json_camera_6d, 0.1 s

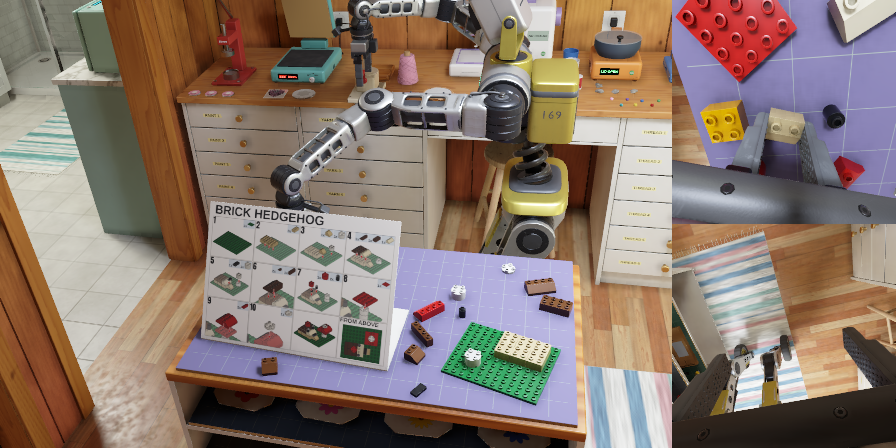R 88 -464 2146, 8 83 54, 25 -55 80, 110. L -98 71 1723, 8 83 55, -53 50 -68, 31. Base. Camera 1019, -8 -83 -55
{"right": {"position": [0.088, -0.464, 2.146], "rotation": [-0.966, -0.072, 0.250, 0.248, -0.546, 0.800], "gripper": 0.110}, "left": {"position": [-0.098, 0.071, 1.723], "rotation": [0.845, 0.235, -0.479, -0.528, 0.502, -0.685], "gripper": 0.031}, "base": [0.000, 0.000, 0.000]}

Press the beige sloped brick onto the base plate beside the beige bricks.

{"right": {"position": [0.087, -0.464, 2.146], "rotation": [-0.966, -0.072, 0.250, 0.248, -0.546, 0.800], "gripper": 0.110}, "left": {"position": [-0.098, 0.071, 1.723], "rotation": [0.845, 0.236, -0.480, -0.529, 0.502, -0.685], "gripper": 0.000}, "base": [0.000, 0.000, 0.000]}
